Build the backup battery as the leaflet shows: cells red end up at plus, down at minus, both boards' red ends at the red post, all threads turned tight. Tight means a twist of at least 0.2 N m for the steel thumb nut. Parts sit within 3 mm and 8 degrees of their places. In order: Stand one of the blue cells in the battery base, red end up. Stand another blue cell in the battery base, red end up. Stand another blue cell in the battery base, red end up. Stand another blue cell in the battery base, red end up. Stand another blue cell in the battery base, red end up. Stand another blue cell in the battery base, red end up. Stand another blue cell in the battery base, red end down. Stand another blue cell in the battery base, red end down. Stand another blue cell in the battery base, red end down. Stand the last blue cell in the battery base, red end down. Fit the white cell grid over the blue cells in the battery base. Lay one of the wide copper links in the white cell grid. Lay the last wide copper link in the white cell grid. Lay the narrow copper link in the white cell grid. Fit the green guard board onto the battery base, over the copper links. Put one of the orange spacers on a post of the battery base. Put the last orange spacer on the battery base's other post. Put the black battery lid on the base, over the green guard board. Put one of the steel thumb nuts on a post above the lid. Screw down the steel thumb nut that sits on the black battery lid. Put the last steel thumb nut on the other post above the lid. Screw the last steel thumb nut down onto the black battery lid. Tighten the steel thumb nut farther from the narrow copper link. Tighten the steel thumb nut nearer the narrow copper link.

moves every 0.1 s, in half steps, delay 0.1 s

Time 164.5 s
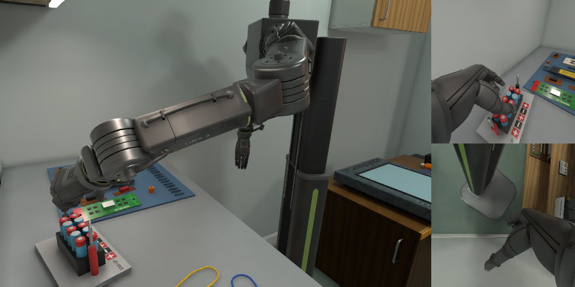C518 R536626566501580560495560420081t513490603i518589604m503590605r489590602l476588586e601548574 L441574370492583556600503509042t513494606i514424607m504455589r492466556l482467550e530519379

Lm502476503
Lm501491500
hold
hold
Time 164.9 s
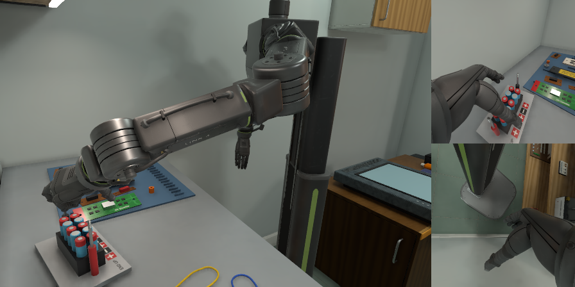C518 R536626566501580560495560420081t513490603i518589604m503590605r489590602l476588586e601548574 L441574370492583556600503509080t513510603i520414605m505413605r492467556l482468550e530519379

L491498526497498500500t500496501i500499500m501500500
L480498554492494501500t500495502
L467498590486490498500t500491502i500501500m500503500r500500499l500499499
L458498617481486497500t500499501i500501500m500501500
